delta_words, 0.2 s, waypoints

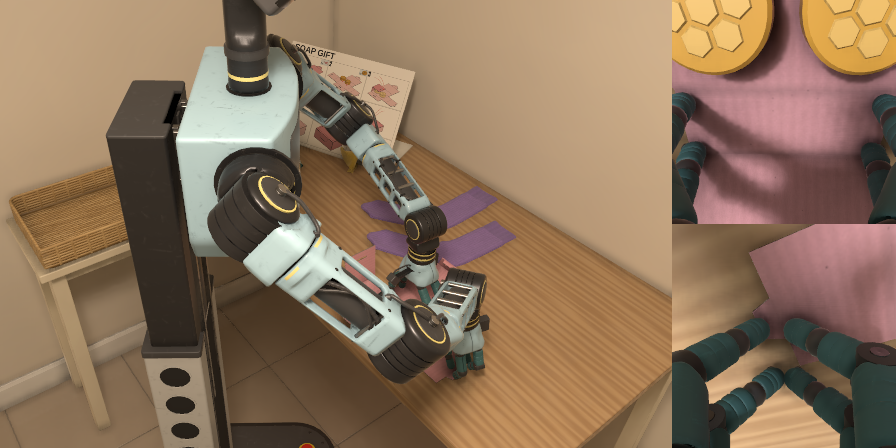R 280 1014 868, 12 99 4, -29 -1 96, 8, tips 18 -16 131, 19 8 129, -19 8 129, -19 -7 129. L 205 1019 1052, 0 100 0, -61 0 79, 110, tips 18 63 131, 19 -63 131, -19 -63 131, -19 63 131. Base. Camera 1032, 2 61 80, 100 -3 0

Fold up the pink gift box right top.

R left 2 away 5 tipnear 2 open 3t501504499i500506502m500506502r500494502 L left 1 down 7 tipaway 0 close 14t500495502i500503502m500503501r500495501 B500500500
